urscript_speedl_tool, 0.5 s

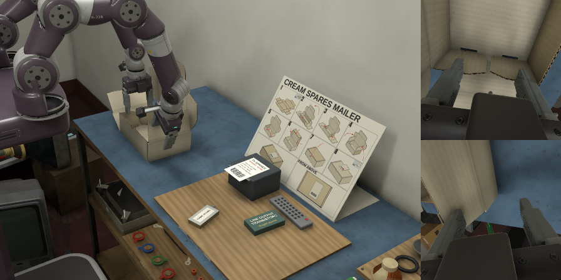R -146 785 1386, -24 87 42, 44 49 -75, 80. L -254 827 1660, 0 100 1, -86 1 -51, 76. Base. Camera 1673, 0 50 86, 100 -1 0

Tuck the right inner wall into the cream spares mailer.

speedl(in_tool([0.001, -0.066, 0.135, -0.07, -0.20, 0.10]), a=5) # right
rq_move(37) # right
speedl(in_tool([0.000, 0.000, 0.000, 0.00, 0.00, 0.00]), a=5) # left
rq_move(49) # left
set_base([0.000, 0.000, 0.000])
